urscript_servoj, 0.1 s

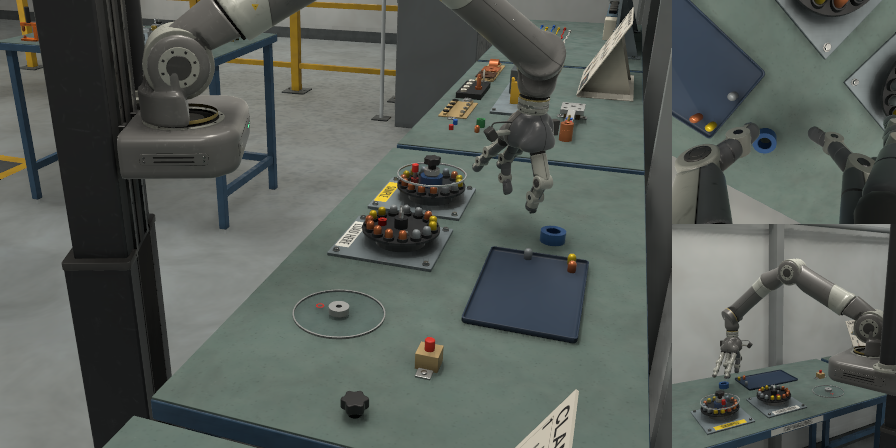R joints -11 54 -6 75 -8 63 -124, 715 97 106, -3 5 -100, -32 94 6, 66, tips 0 -45 176, 30 124 157, 0 44 178, -30 125 157. Torso joints 873. Base. Camera 316 -1314 666, 1 91 -41, 100 -2 0
servoj([-0.1852, 0.9425, -0.0985, 1.3007, -0.1317, 1.0919, -2.1688])
rq_move(145)
set_thumb([0.000, -0.045, 0.176])
set_index([0.030, 0.124, 0.157])
set_middle([0.000, 0.044, 0.178])
set_ring([-0.030, 0.125, 0.157])
set_torso([0.873])
set_base([0.000, 0.000, 0.0000])

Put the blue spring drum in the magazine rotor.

servoj([-0.1639, 1.0704, -0.1048, 1.0758, -0.1593, 1.1882, -2.1768])
set_thumb([0.000, -0.046, 0.176])
set_index([0.030, 0.124, 0.158])
set_ring([-0.030, 0.124, 0.158])
set_base([0.000, 0.000, 0.0001])
